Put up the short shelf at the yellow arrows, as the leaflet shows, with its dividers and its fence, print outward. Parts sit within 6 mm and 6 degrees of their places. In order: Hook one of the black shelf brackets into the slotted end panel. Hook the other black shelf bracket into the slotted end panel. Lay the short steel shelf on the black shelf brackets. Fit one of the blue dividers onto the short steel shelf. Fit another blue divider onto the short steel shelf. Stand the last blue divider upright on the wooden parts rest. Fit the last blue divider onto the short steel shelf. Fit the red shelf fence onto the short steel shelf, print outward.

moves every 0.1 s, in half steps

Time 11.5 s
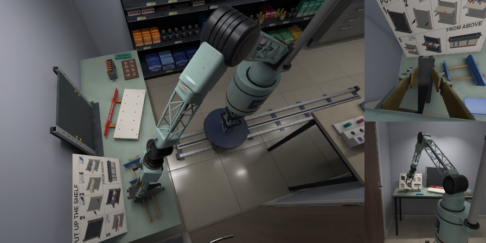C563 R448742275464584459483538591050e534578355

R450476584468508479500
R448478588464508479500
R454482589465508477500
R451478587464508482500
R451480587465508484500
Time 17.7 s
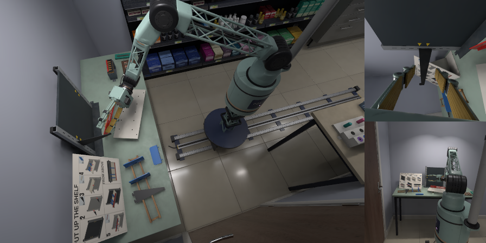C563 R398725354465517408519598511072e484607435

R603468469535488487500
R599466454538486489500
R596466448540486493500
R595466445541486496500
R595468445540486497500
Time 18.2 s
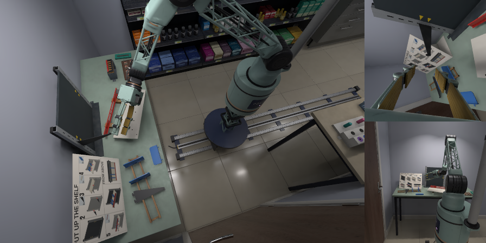C563 R423717344474546415523588541072e503575424

R591474445540486500500
R586480441541486503500
R581488438541486507500
R575500436539486509500
R567510434538486511500
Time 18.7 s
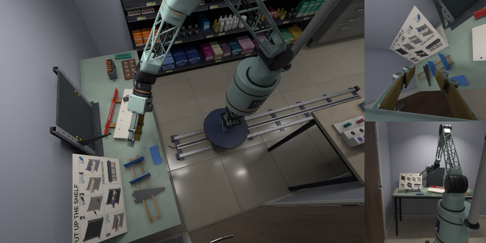C563 R444713329478571433513571570072e524555407

R559520431537488512500
R552528431536488514500
R546540430535488516500
R535550427534488517500
R530562424532490521500
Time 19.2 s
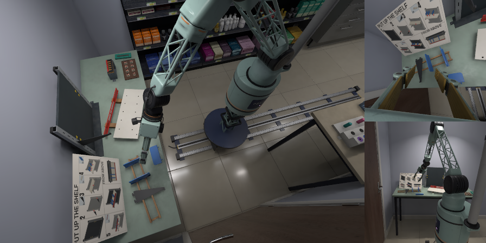C563 R456720313475584452498549587072e537553385

R522570422531490522500
R517576423528490523500
R511578424525490524500
R507578423522492524500
R505576422521492526500
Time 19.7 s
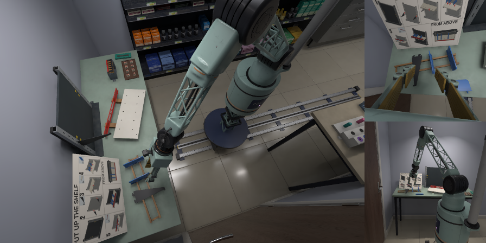C563 R461741292461588473481521596072e541567359

R505574420520492527500
R506574425518492528500
R506566432514492526500
R503554447509494523500
R503536466505496515500
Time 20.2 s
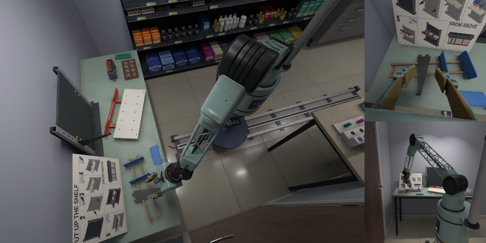C563 R463757276446583482472503596072e546587336

R501518484502498508500
hold
hold
hold
hold
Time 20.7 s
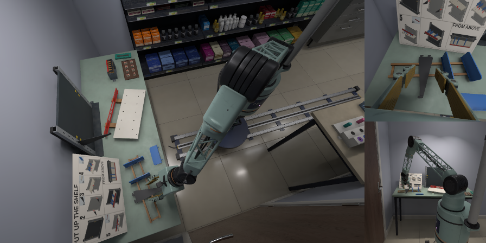C563 R463761272442580483471500596072e547590333

R489514498
R480528494
R468544491
R464546489
R469544492
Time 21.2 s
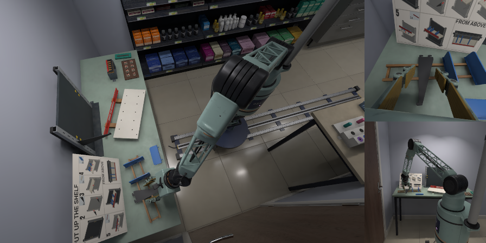C563 R458767271443580483471499596072e543598331

R477532492
R487514494
R495504497
hold
R502500501499500502460
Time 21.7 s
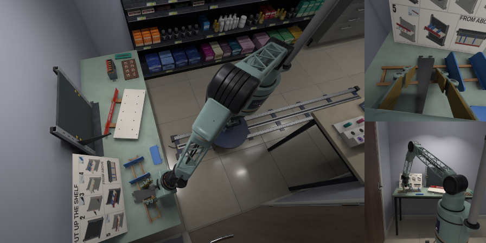C563 R454773270442580483471500596072e540603330

R500500500499500502460
R500500500500500500460
R500500500500500500460
R500500500500500500460
R500500500500498500490
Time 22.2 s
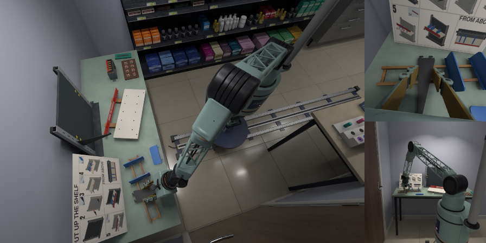C563 R454773270442579482471500596050e540603330

R500500500500500500490
R500500500500500500490
hold
hold
hold
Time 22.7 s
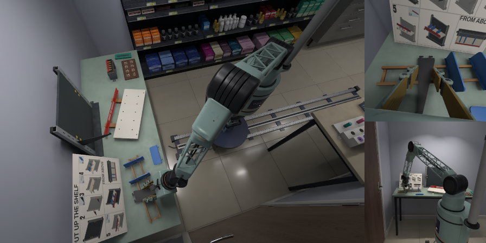C563 R454773270442580482471500596050e540603330

hold
R500482500
R499458502
R497428508499502497500
R494410517497502493500
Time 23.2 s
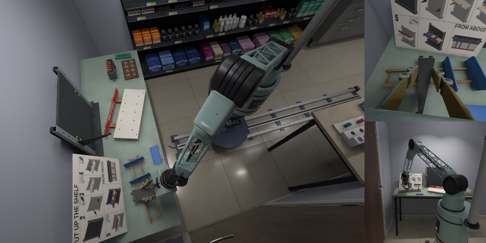C563 R454763271442580482471501596050e542597332

R483410541493504488500
R471418567489506483500
R459444588485508479500
R453464601483510475500
R452480607480512475500
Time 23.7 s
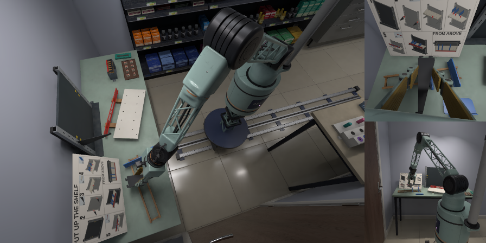C563 R446748287452585477478514597050e536579353

R453484605479512477500
R463488590481510481500
R474494569485508486500
R477494554489508491500
R480494556491508492500
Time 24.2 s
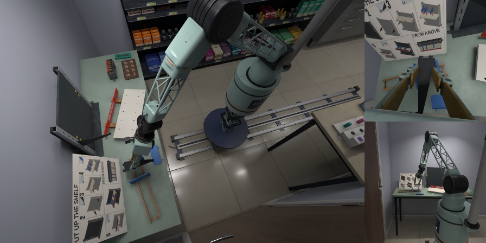C563 R436744309463587467490532594050e524574372

R466486571486510489500
R459486593479512484500
R458488609475512479500
R449484608471512481500
R452486607473512483500
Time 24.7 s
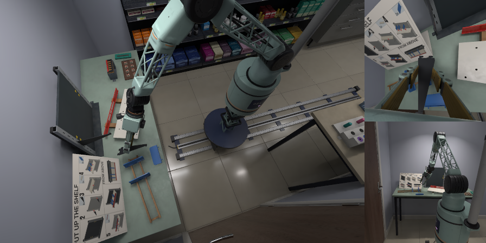C563 R426741333472584454506549587050e514572394

R452484607471514486500
R452484607473514487500
R450484606472512489500
R450482606472512489500
R450482606470512490500
